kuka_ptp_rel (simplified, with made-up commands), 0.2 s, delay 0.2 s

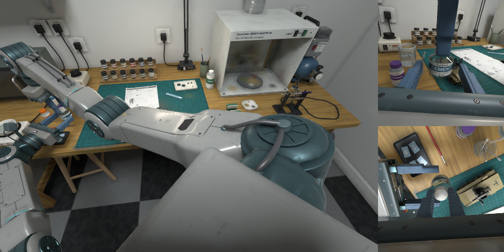R joints 71 -8 35 -3 -107 163, 813 -135 135, 0 0 -100, 41 -91 0, 23. L joints 48 -14 42 78 -60 92, 807 -121 95, 34 -94 -3, -94 -34 0, 64. Torso joints 624. Camera 104 -63 582, 41 -52 -75, -79 -61 0

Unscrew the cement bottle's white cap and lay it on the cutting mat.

R: PTP_REL {A1 0.03, A2 0.01, A3 -0.08, A4 0.01, A5 0.04, A6 0.00}
R: GRIP(12.6)
L: PTP_REL {A1 0.63, A2 -0.07, A3 -1.31, A4 0.51, A5 0.22, A6 -0.70}
L: GRIP(31.1)
